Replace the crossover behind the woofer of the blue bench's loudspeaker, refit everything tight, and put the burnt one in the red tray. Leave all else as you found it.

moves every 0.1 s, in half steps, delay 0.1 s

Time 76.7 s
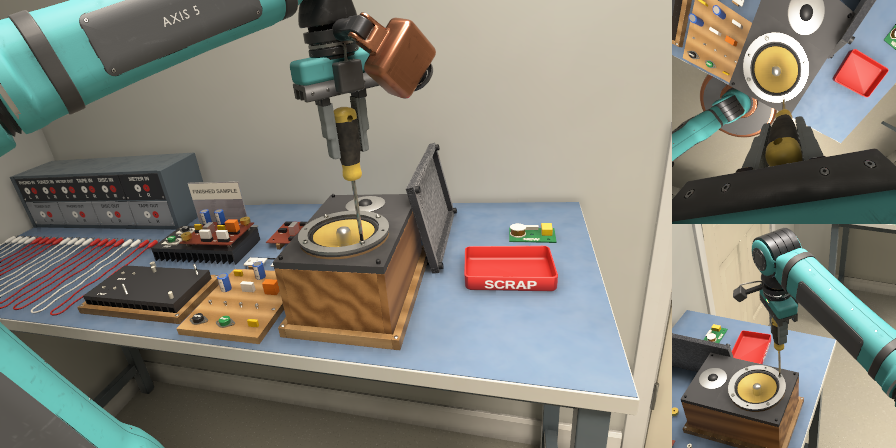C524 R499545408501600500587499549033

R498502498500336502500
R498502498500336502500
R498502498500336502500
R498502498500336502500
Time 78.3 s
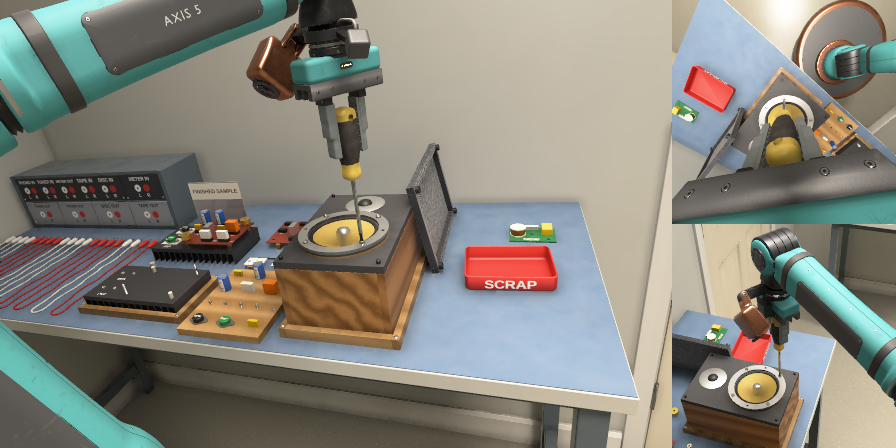C524 R499545408500600500429500430033

R498488498498378500500
R498472498
R500460502500478500500
R502458510500522500500
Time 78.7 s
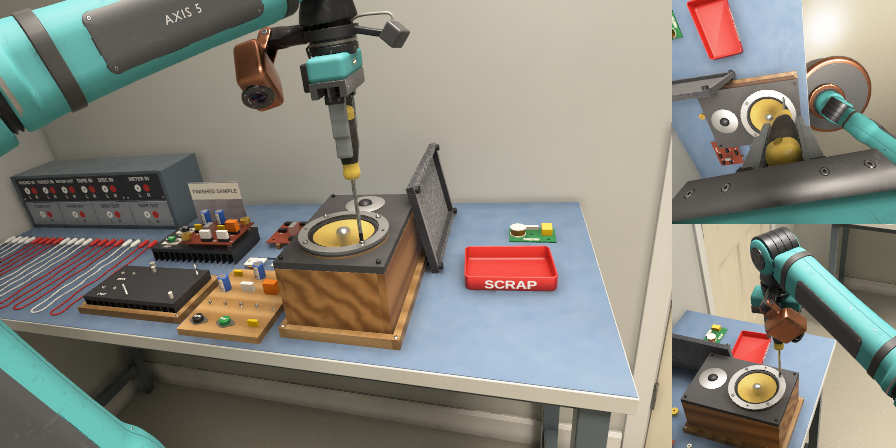C524 R499544408500600499479499402033

R507468518500568500500
R507480522500604500500
R509488524502630498500
R509494524502642498500
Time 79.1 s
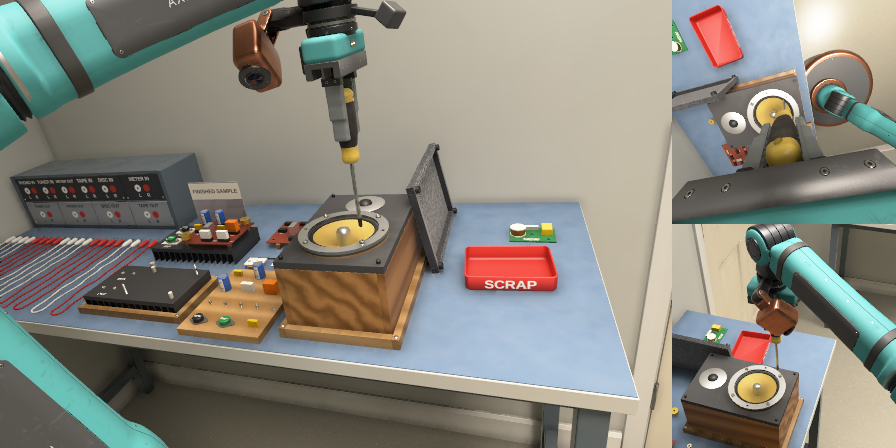C524 R500539410500600499458499409033

R507496524502648498500
R507496524502652498500
R507496522502656498500
R507496522502658498500
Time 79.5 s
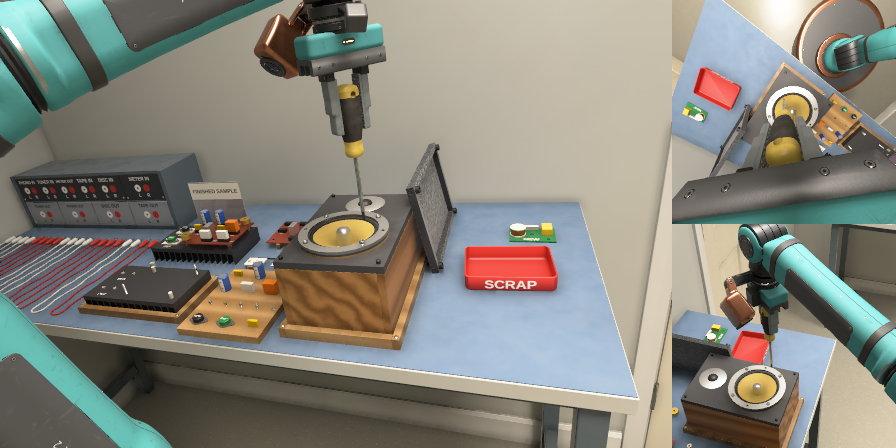C524 R501539415500600499405500470033

R507496520502658498500
R507496520502658498500
R505496520500658498500
R505498520500658498500
